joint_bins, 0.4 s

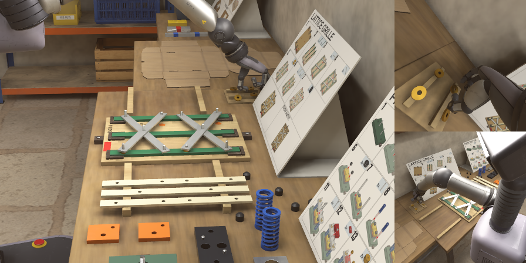R joints 112 -11 -20 69 43 -12 -15, 662 -189 26, 0 0 -100, 97 -25 0, 18, tips 14 18 91, 14 61 92, 6 36 62, -9 34 55. Torso joints 728. Base. Camera -46 -1701 628, 31 86 -40, 94 -33 1

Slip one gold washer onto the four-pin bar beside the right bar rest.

127 129 129 128 128 130 128 53 128 130 128 129 126 128 128 128 128 128 128 128 128 128 128 128
